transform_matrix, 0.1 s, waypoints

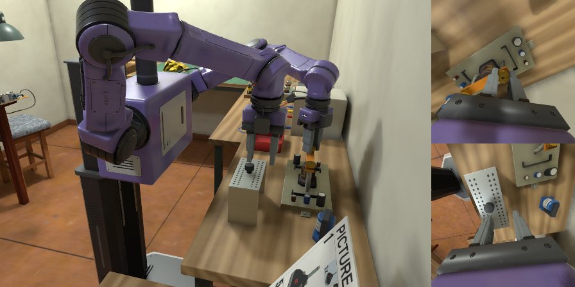R 415 -150 982, 0 0 -100, 100 -3 0, 43. L 536 73 928, 0 0 -100, 65 76 0, 24. Base. Camera 492 -858 1329, -24 88 -41, 96 27 1
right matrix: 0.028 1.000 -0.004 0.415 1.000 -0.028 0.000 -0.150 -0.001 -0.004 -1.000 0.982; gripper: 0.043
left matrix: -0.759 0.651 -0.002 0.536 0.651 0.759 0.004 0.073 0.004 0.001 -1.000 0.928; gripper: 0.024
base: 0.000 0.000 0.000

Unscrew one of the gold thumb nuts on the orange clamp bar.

right matrix: 0.028 1.000 -0.004 0.415 1.000 -0.028 0.000 -0.150 0.000 -0.004 -1.000 0.982
left matrix: -0.759 0.651 -0.003 0.536 0.651 0.759 0.003 0.073 0.004 0.001 -1.000 0.932; gripper: 0.036
